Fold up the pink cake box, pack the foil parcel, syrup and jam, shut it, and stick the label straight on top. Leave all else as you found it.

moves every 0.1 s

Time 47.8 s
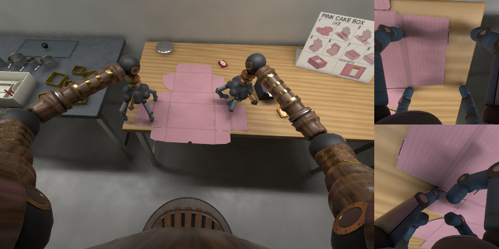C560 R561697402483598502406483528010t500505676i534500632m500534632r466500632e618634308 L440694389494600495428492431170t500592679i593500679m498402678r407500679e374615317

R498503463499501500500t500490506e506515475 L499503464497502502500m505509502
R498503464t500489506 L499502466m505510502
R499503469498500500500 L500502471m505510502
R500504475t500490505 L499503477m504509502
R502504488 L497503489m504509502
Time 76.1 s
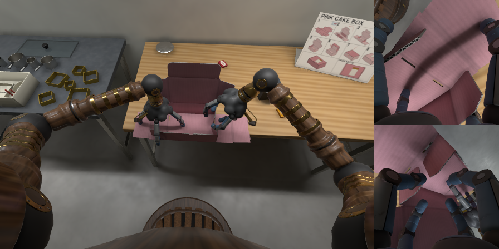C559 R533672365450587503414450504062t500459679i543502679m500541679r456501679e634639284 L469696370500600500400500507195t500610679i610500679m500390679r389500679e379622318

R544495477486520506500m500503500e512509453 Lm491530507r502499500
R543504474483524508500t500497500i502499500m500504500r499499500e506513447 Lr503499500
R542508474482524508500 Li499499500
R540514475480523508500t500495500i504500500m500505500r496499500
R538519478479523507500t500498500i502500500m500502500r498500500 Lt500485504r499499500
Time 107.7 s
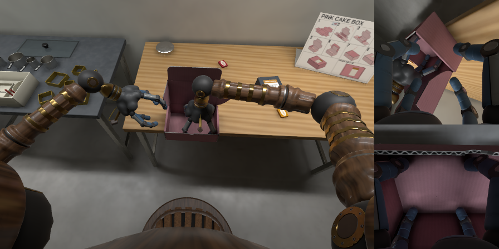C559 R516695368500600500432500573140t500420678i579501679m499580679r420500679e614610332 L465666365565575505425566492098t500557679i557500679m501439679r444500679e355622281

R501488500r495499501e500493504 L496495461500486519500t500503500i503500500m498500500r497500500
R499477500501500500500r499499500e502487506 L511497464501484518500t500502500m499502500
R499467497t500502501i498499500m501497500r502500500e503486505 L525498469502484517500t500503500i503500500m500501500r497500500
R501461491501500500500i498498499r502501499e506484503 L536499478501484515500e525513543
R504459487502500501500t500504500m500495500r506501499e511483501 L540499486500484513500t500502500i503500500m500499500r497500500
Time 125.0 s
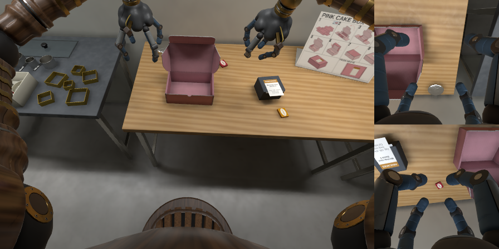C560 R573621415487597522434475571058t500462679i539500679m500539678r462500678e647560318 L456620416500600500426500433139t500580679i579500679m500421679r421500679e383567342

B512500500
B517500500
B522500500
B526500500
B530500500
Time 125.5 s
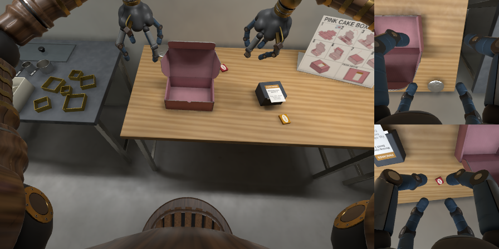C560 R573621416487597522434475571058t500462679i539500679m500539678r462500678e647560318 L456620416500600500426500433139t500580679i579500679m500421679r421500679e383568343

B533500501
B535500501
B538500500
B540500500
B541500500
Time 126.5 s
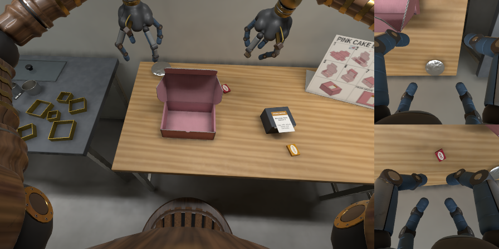C560 R573621415487597522434475571058t500462679i539500679m500539678r462500678e647560315 L456620415500600500426500433139t500580679i579500679m500421679r421500679e383567340

B537500501
B534500500
B531500500
B527500500
B523500501
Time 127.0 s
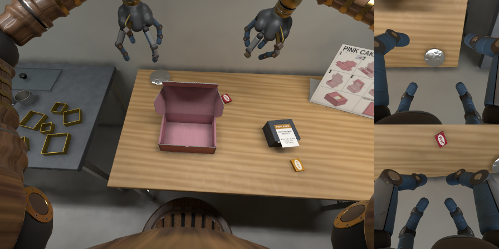C560 R573621415487597522434475571058t500462679i539500679m500539678r462500678e647560315 L456620415500600500426500433139t500580679i579500679m500421679r421500679e383567340

B518500500
B513500500
B509500500
hold
hold
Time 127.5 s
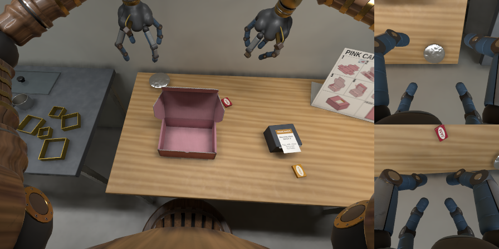C560 R573621415487597522434475571058t500462679i539500679m500539678r462500678e647559317 L455620415500600500426500433139t500580679i579500679m500421679r421500679e383567342

hold
hold
hold
hold
hold
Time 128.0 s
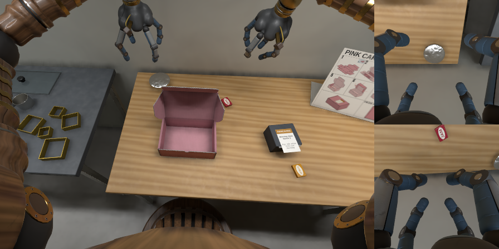C560 R573621415487597522434475571058t500462679i539500679m500539678r462500678e647560317 L456620416500600500426500433139t500580679i579500679m500421679r421500679e383567342

hold
hold
L501517508
L503536517
L504545521e519520509
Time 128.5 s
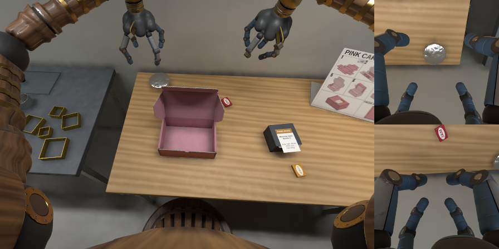C560 R573621415487597522434475571058t500462679i539500679m500539678r462500678e647560318 L456630421500600499426500433140t500580679i579500679m500421679r421500679e386572344

L504544521e519518508
L504543520e521520508
L504543520e523520508
L504543520e524518508
L504543520
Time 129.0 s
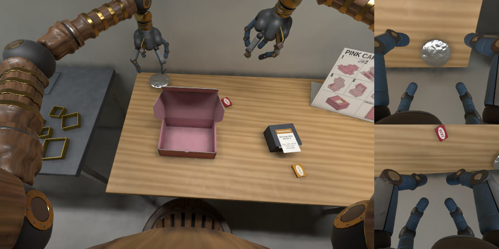C560 R573621415487597522434475571058t500462679i539500679m500539678r462500678e647560317 L459654433500600499426499433140t500580679i579500679m500421679r421500679e396581348

L503544520
L503543521
L504543521
L504540518e536513508
L502524510
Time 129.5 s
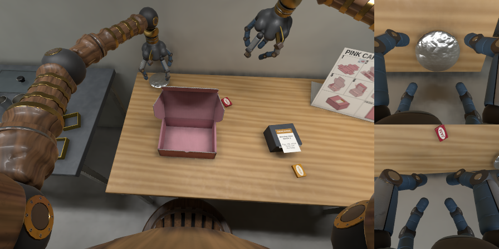C560 R573621415487597522434475571058t500462679i539500679m500539678r462500678e647559317 L461677443500600499426499433140t500580679i579500679m500421679r421500679e412590351

L499507503
hold
hold
hold
hold
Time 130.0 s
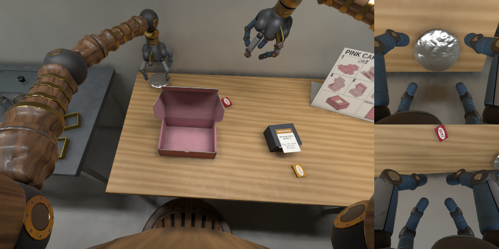C560 R573621415487597522434475571058t500462679i539500679m500539678r462500678e647559317 L461677444500600500426500433140t500580679i579500679m500421679r421500679e413590352

hold
L500499500
hold
hold
hold
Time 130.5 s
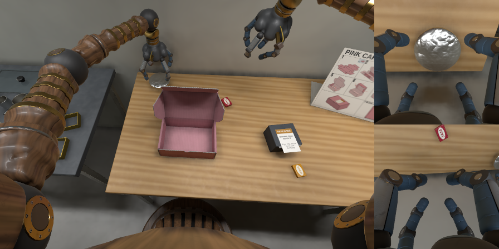C560 R573621415487597522434475571058t500462679i539500679m500539678r462500678e647559317 L461677444500600500426500433140t500580679i579500679m500421679r421500679e414590352

L498513498
L497527497
L497533496
L497529498t500497501i498500500m500503500r502500500
L499521498t500491501i492500500m500508500r508500500
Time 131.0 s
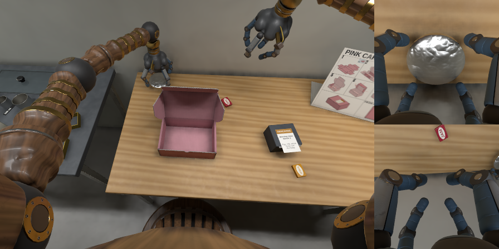C560 R573621415487597522434475571058t500462679i539500679m500539678r462500678e647559317 L460692444500600499426500433137t500578679i578500679m500422679r422500679e417597350

L500512499t500488500i489500500m500512500r511500500
Lt500490500i489500500m500512500r511500500
L499500498t500495500i500500499m500512500r512500500
Lt500499500i498500500m500502500r502500500
Lt500495499i492500499m500507499r505500499
Lt500491498i486500498m499511498r509500498
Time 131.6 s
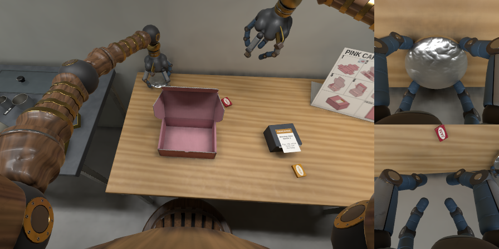C560 R573621415487597522434475571058t500462679i539500679m500539678r462500678e647559317 L460694444500600500426500433119t500570679i571500679m500431679r431500679e419599350

Li486500498m500512498r511500498
L499493498t500492499i487500499
L499485498r511500499
L499472499e497486503
L500464499e496482505
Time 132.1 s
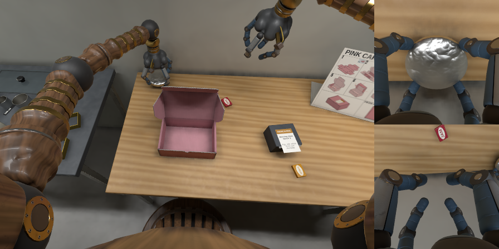C560 R573621415487597522434475571058t500462679i539500679m500539678r462500678e647560317 L460686444500600500426500433118t500569679i570500679m500431679r432500679e415596350

L500473499e500487504
hold
hold
L499499499
hold
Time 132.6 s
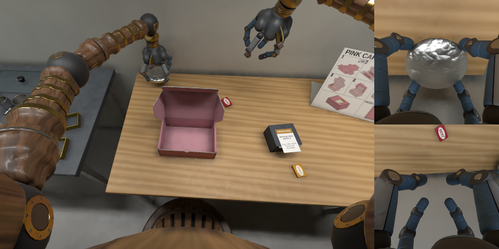C560 R573621415487597522434475571058t500462679i539500679m500539678r462500678e647559317 L460681444500600500426500433117t500569679i569500679m500432678r432500679e414592351

hold
L499498498
L498498498
hold
hold
hold
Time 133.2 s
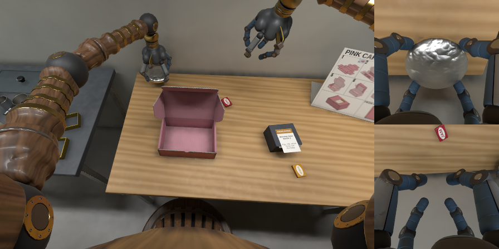C560 R573621415487597522434475571058t500462679i539500679m500539678r462500678e647559317 L460681444500600500426500433117t500569679i569500679m500432678r432500679e413592351

R508507483499504500500t500499500r499500500 L496488482
R516515466498507500500i501500500m500501500r498500500 L492477466
R520517457497508500500e521510473 L489471458500500499500
R522517456496509500500t500499500m500501500e520507472 L490470455
R523520456496510500500i501500500e520509470 L489471455499500499500i489501499m502511499e462495482
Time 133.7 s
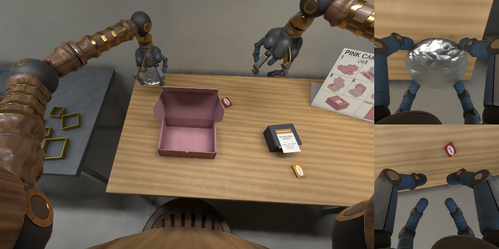C560 R582628399489597520443478579060t500461679i540500679m500540678r460500678e657563305 L456671428500600501426501433117t500569679i569500679m500432678r432500679e393592343

R522521457496510501500t500499500i501500500m500501500r499500500e519512468 L489472456499500499500e465495482
R522521457496509501500t500499500e517511467 L489472456e467493481
R523520456496509500500t500499500i501500500m500501500e516510466 L489472455498500499500
R523519456496509500500t500499500m500501500e514509466 L489470454
R522520456496509500500t500499500i501500500m500501500r499500500 L489470454498500499500
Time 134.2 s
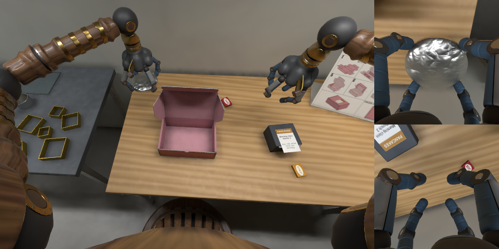C560 R596641373491599515460483590062t500459679i541500679m500541679r459500679e667569284 L450653401502600501426502433117t500569679i570501679m501432679r432500679e373588332

R522520456495510500500t500499500i501500500m500501500 L489471455
R522520456495510500500t500499500i501500500m500501500r499500500 L490472455499500499500
R522520456496509500500t500499500i501500500m500501500r499500500e509507460 L492473454499500499500e478493480
R522520456496509500500t500499500i501500500m500501500r499500500e507506459 L495475452498500499500e481492482
R523519456496509500500t500499500i501500500m500501500r499500500e505507458 L499478451e485494485
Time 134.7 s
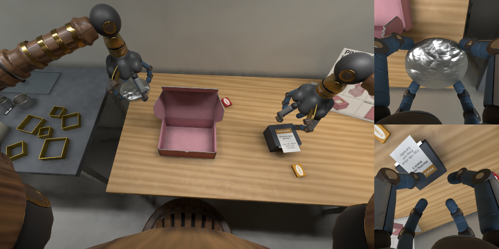C559 R609653349493599509478489597065t500457679i542500679m500542679r458500679e673574260 L447639377503600501426503433117t500569679i570501679m501432679r432500679e360585320

R523520456496509500500t500499500i501500500m500501500r499500500e503507457 L504483449e484481488
R523520456496510500500i501500500m500501500r499500500e501506457 L508486448e486476491
R522520456496510500500t500499500i501500500m500501500r499500500e499506457 L510487448498500499500e491486492
R522520457496509500500i501500500m500501500r499500500e497505457 L516494450e497499497
R522519457496509500500t500499500i501500500m500501500r499500500e495504457 L522502453e504506505
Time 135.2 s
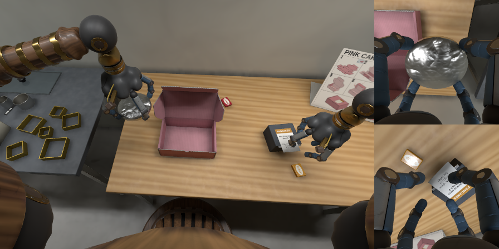C559 R620663328494600505494495600068t500456679i543500679m500543679r457500679e674578234 L452634353504600501426504433117t500569679i570501679m501432679r432500679e353579314

R523520457496510500500t500499500i501500500m500501500r499500500e495496459 L529510458499501499500e513511513
R522520457496510500500i501500500m500501500r499500500e498474468 L534516463e520514520
R515513469497506500500e500470484 L539520472
R506504487e501483497 L542522482
Re501495504 L544523491499500499500
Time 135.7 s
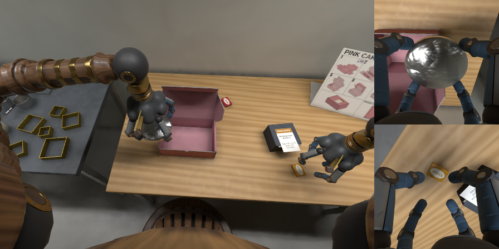C559 R630672311494600501507500600069t500455679i544500679m500544679r455500679e672569219 L472642336504600500426503433117t500569679i570501679m501432679r432500679e366586327

L545524496
L545525500
L544526503500500498500i488499499m500511499r510501499
L541527510
L538528517
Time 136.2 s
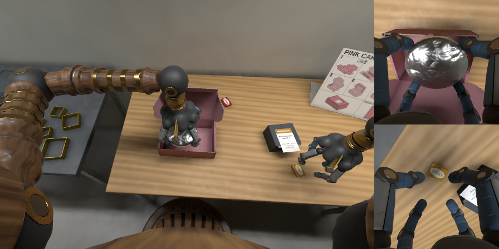C559 R629672311494600500507500600070t500455679i545500679m500544679r455500679e672569219 L498659339505600499426503433117t500569679i570500679m500432679r432501679e389597341

L536529521501500498500e532513512
L534528523
L523519516
L509507506
hold
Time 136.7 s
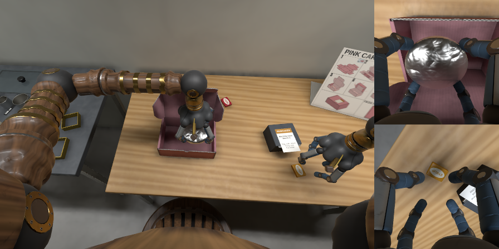C559 R629672310494600500507500600070t500455679i545500679m500544679r455500679e672569219 L511669346506600499426504433117t500569679i569500679m500432679r432501679e402602345

hold
hold
hold
hold
R499500501 L500500501
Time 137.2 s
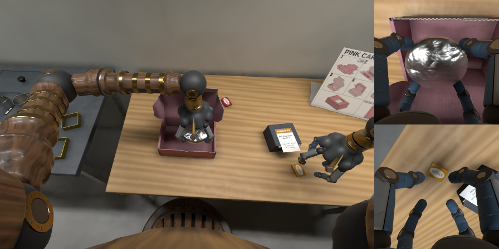C559 R629672311494600500507500600070t500455679i545500679m500544679r455500679e672569219 L511669347507600500426505433117t500569679i569500679m500432679r432501679e402602345

hold
Li488501499m501511499
hold
hold
L500518498
L501537498
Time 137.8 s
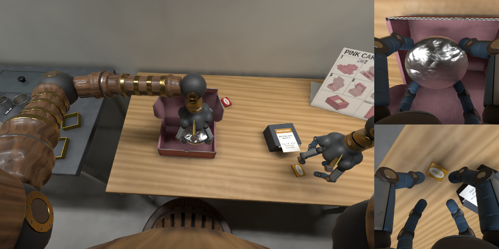C559 R629672311494600500507500600070t500455679i545500679m500544679r455500679e672569219 L512675347507600500426505433117t500569679i570501679m500432679r432501679e402604344

L502545498e504520492
L502542498e504516493
L501530498
L500517498t500494499i491500499m501508499r507501499
L499507499t500498500i497500500m500503500r503500500
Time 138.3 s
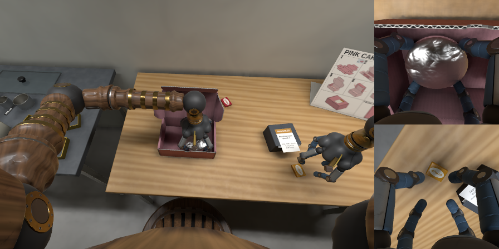C559 R629672311494600500507500600070t500455679i545500679m500544679r455500679e672569219 L513693346507600500426505433118t500569679i570501679m500432679r432501679e404612341

Lt500501500i501500500m500499500r499500500
L499499500t500501500i501500500m500499500r499500500
Lt500502500i502500500m500498500r498500500
Lt500502500i502500500m500498500r498500500
Lt500504500i504500500m500496500r496500500
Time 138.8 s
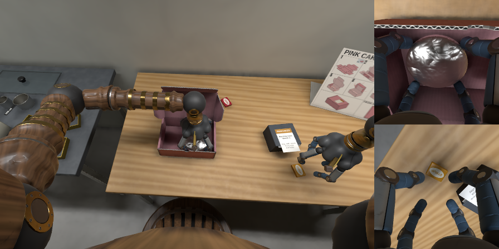C559 R629672311494600500507500600070t500455679i545500679m500544679r455500679e672569219 L513693347507600500426505433125t500573679i573501679m500428679r429501679e404613341

Lt500503500i502500500r496500500
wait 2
Lr499499500
R500506500500501500500e502496507 L498487499
R500519501e504491518 L497466499
R500528501e506486524 L494452498499500499500
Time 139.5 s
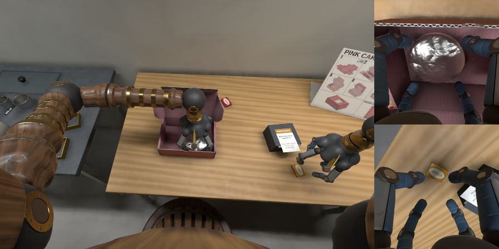C559 R629676312494600500508500600070t500455679i545500679m500544679r455500679e673567223 L512686347507600500426505433129t500575679i574501679m500426679r426500679e403610342

R500530501e504496522 L491449496498500498500
R499529500 L482454490495500493500t500498500i497499500m500503500r503500500e470474497
R498529499 L471464481491499488500t500494500i492499500m500508500r508500500e445466486
R497524498t500506500i494500500m500495500r505500500 L462473475489498484500t500495500i496500500m500504500r504500500e430461474
R497515498500501499500t500512500i489500500m500489500r511500500 L459478473487497482500t500496500i495500500m500505500r505500500e427459463
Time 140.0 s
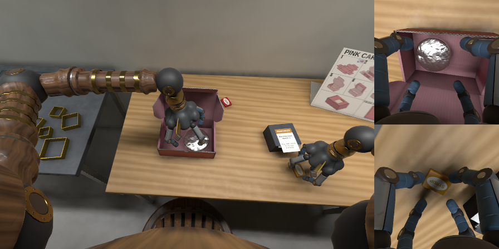C559 R629692312493600500508501600067t500457679i544500679m500544679r456500679e673572229 L501664339523597490428510431119t500570679i569500679m500431679r431500679e380593336

R498508499t500512500i488500500m500488500r512500500 L458480473486497482500t500498500i498500500m500501500r501500500e429460454
R499503500t500499500i488500500m500488500r512500500 L456482474486498482500t500497500i495500500m500505500r505500500e435461447
Ri500500499m500501499r512500500 L454487479487498483500t500499500i498500500m500502500r502500500e444467443
Rt500506498i497500498m501496498r501500499 L450496488489497485500t500498500i498500500m500502500r503500500e451489435
Rt500512497i496499497m500495497r503500497 L447505496491498487500t500495499i493500499m500507499r507500499e461513432
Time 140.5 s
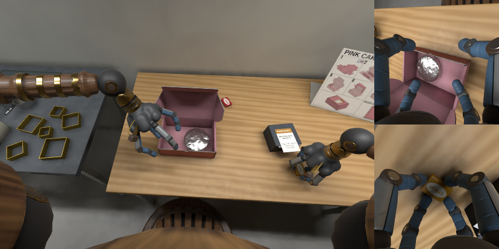C559 R629695312494600500509501600055t500461679i534500679m499535679r472500679e674574230 L481656327550582473435515425113t500567679i566500679m500435679r434500679e348576307

Rt500513496i489500495m500487495r505500495 L447511500492499488500t500496500i497500500m500503500r503500500e472524437
Ri489500496m500484494r507500496 L449515506492499489500i496500500m500504500r504500500e484528449
Rm501483493 L453518516491498490500m500501501r501500501e493528465
R500497499i491501497m502486495r504501498 L462519527491498489500t500495500i497500500m500503500r503500500e503531485
R501492499 L474520538491499488500e513534507
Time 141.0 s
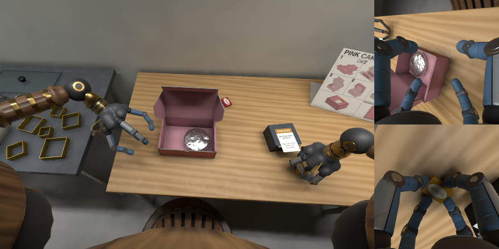C559 R629695312494600500509501600050t500466679i531500677m499535679r473500676e674574230 L455662332567565464442517421104t500563679i561500679m500439679r439500679e340591282

R501481500 L488518546491499487500t500495500i496500500m500504500r504500500e522537524
R502468500 L501514550490498486500t500499500i498500500m500502500r502500500e529538533
R502467499 L510509550488497484500t500496499i493500499m500507499r507500499e536539539
R500482498 L515506549487497483500t500496500i496500500m500503500r504500500e542538542
L515504539490497485500t500498500i497500500m500503500r503500500e538529535
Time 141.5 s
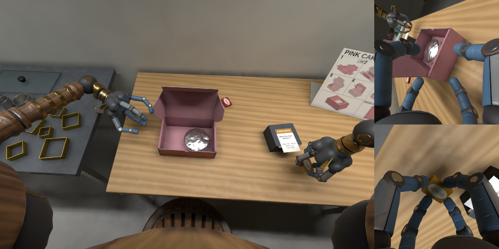C559 R630682312494600500509501600050t500466679i531500678m499536679r473500676e675565228 L454668359584531456450516415090t500555678i554500678m500446678r446500678e357612299

Ri492502496m503486494r504502498 L509502519m500500501e521515518
L503500504499499498500t500499500i498500500m500502500r502500500
R500499498 Lt500496500i494500499m500506499r507500499
Lt500500501i499500500m500501500r501500500
R490494499501498500500 Lt500500501i502500500m500498500r498500500
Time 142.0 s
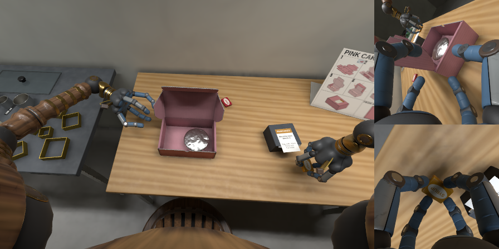C559 R630682312494600500509501600050t500466679i531501677m499536679r473501676e674565227 L456669365587523456452515413084t500553679i550500678m500449678r450500678e362616304

R471484496501494500500
R455478496500492500500
R448481500500491500500
R446488506500491500500i492503497r504503499e503507544
R446493510500491500500
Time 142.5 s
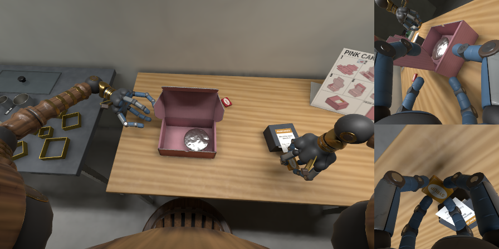C559 R610674312494600500496500600050t500466679i531501677m499536679r473501676e675565239 L456669365587523456452515413088t500554679i553500678m500446679r447500678e362616304

R446495512500491500500
R446495512500491501500
R446495511500491501500
R447495511500492500500e485519565
R446495512501492500500e480517567
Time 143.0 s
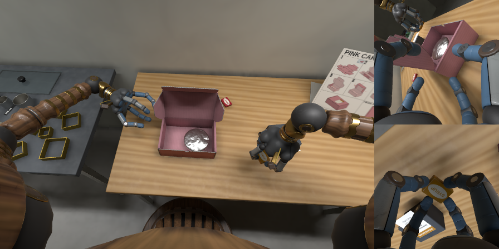C559 R578671319495600499478500598050t500467679i531501678m499536679r474502676e671576272 L456669364587523456452515413088t500554679i554500678m500446679r447500678e362616303

R446495512501491501500e474517565
R447495512501491501500e469516563
R447495512501491501500t500508497i492504496m503485493r503501498
R447495511500491501500
R447495511500491500500
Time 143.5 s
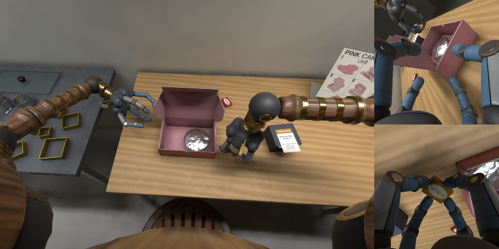C560 R548669325494600499462499592050t500467679i531502677m499536679r473502676e653584306 L456669364587523456452515413088t500554679i554500678m500446679r447500678e362616303

R447495513501491500500e453508554
R447496515501492501500e453506548
R449498517501492501500e452506542
R450498519501491501500e451503538
R450498521501491501500
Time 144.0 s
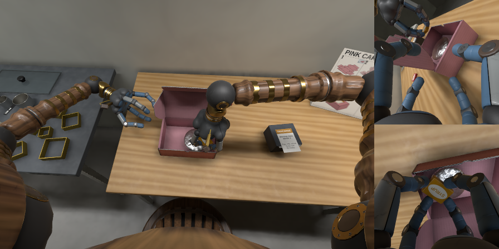C560 R519667334495600498447499585050t500467679i531502677m499537679r473502676e626587332 L456669364587523456452515413088t500554679i554500678m500446679r447500678e362616302

R451499521501491501500
R451499521501491501500
R451499521501491501500e450499523
R461499517501493501500e460497517
R481498508e480497508
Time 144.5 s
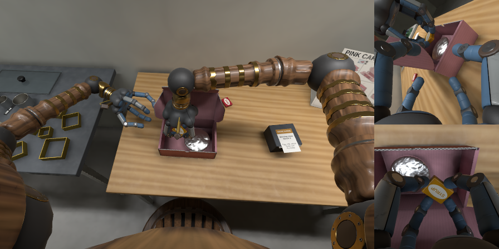C560 R495667345496600498435499576050t500467679i531502677m499537679r473502676e600587346 L457669364587523456452515413088t500554679i554500678m500446679r447500678e362616302

R498499501501499501500t500507497i492503497m504484494e497500501
hold
hold
hold
hold
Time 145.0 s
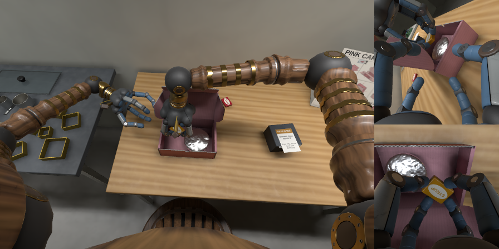C560 R492667346495600498433498574050t500467679i531502678m499537679r474502676e599587346 L457669364587523456452515413088t500554679i554500678m500446679r447500678e362616302

hold
R502499498
hold
hold
hold
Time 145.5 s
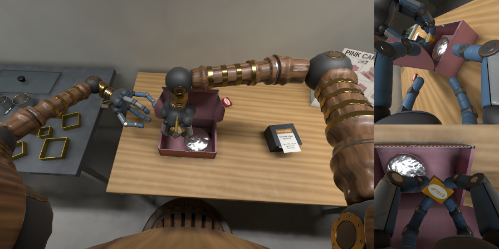C560 R492667346495600499433498574050t500467679i531502678m499537679r474502676e600587346 L457669364587523456452515413088t500554679i554500678m500446679r447500678e362616302

R500515499
R499529499
R498534499500501500500
R499533498e494516497
R499534498e495514497
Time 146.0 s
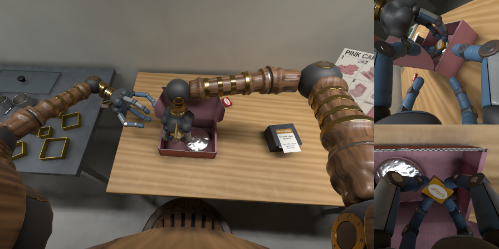C560 R492681346495600498434499575050t500467679i531502678m499537679r474502676e598595344 L457669364587523456452515413088t500554679i554500678m500446679r447500678e362615302

R499532498
R500524499
R501514499t500505498i493502497m503487495r502501499
R501507499t500502499i500499500m499496499r500500501
Rt500500499i504498501m498501500r499500500
